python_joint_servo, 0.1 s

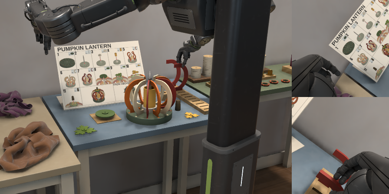R joints 30 69 -71 108 7 -42 94, 465 -328 962, 13 11 -99, 96 -26 9, 19, tips 13 23 105, 20 55 105, 6 55 105, -8 34 56, -18 33 50. L joints 43 57 -40 85 79 -60 -21, 574 333 1111, 0 0 -100, -82 57 0, 45, tips 13 0 104, 13 -79 105, 6 -37 62, -8 -34 55, -18 -32 50. Torso joints 930. Base. Camera -823 1020 1472, 71 -61 -35, -65 -76 1
right.servo_j([0.531, 1.209, -1.240, 1.880, 0.124, -0.733, 1.633])
right.gripper.move(0.019)
right.move_thumb(0.013, 0.023, 0.105)
right.move_index(0.020, 0.055, 0.105)
right.move_middle(0.006, 0.055, 0.105)
right.move_ring(-0.008, 0.034, 0.056)
right.move_little(-0.018, 0.033, 0.050)
left.servo_j([0.757, 0.994, -0.704, 1.491, 1.372, -1.053, -0.369])
left.gripper.move(0.045)
left.move_thumb(0.013, 0.000, 0.104)
left.move_index(0.013, -0.079, 0.105)
left.move_middle(0.006, -0.037, 0.062)
left.move_ring(-0.008, -0.034, 0.055)
left.move_little(-0.018, -0.032, 0.050)
torso.move(0.930)
base.move(0.000, 0.000, 0.000)

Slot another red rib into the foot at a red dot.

right.servo_j([0.530, 1.206, -1.240, 1.876, 0.121, -0.732, 1.634])
right.gripper.move(0.018)
right.move_thumb(0.013, 0.025, 0.105)
right.move_index(0.020, 0.053, 0.105)
right.move_middle(0.006, 0.054, 0.105)
right.move_little(-0.018, 0.033, 0.049)
left.gripper.move(0.046)
left.move_middle(0.006, -0.037, 0.063)
left.move_little(-0.017, -0.032, 0.049)
